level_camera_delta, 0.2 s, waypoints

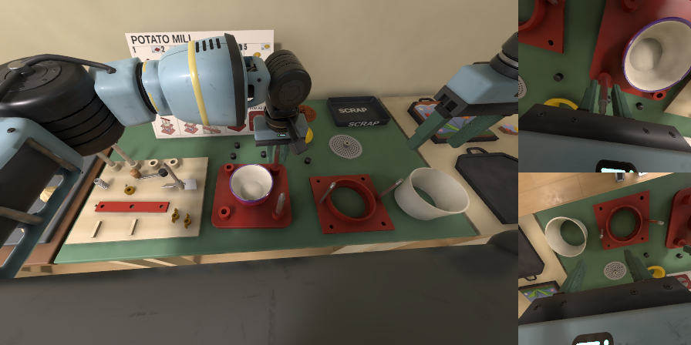R 320 228 220, 1 100 0, -100 1 -7, 69. L 47 364 292, 2 100 2, -100 2 -9, 26. Base. Head -4 56. Camera 452, 0 83 55, 100 0 0

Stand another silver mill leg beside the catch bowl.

R500500500 L501488499498501500500 E500499
